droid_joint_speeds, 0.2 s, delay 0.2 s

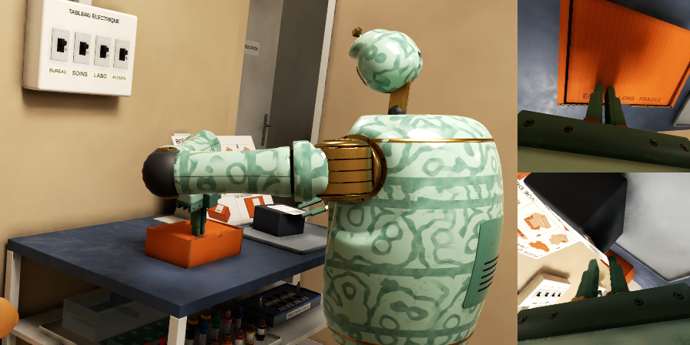R joints 134 99 -147 109 -38 34 -153, 461 -379 971, 65 65 -41, -60 10 -79, 17. L joints 88 29 -82 99 109 -95 96, 506 63 961, 11 -24 -97, -3 -97 24, 6. Torso joints 314. Base. Camera -374 1201 1317, 53 -83 -14, -83 -55 12

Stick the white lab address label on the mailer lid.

[-0.02, 0.02, 0.04, 0.02, -0.05, 0.01, 0.04, 1.00, 0.15, 0.03, 0.05, 0.02, 0.20, -0.14, -0.16, 0.89, -0.001, 0.000, 0.000, 0.00]
